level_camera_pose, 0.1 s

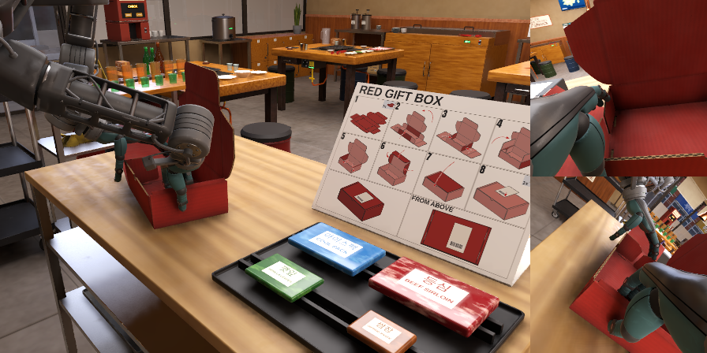R -181 396 853, 5 99 14, -47 -10 87, 19, tips 15 35 124, 23 69 125, 6 68 125, -11 44 56. L -302 391 1038, 38 90 -21, -70 14 -70, 96, tips -20 11 114, 21 -129 107, 4 -130 108, -13 -130 105. Base. Camera 1262, 0 37 93, 100 1 0
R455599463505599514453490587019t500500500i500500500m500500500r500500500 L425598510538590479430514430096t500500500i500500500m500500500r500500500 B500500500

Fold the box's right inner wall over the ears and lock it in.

R454600463501598519452483586005t500506499i500498500m500498500r500499500 L424598510537590479429513430096i499503502r500501501
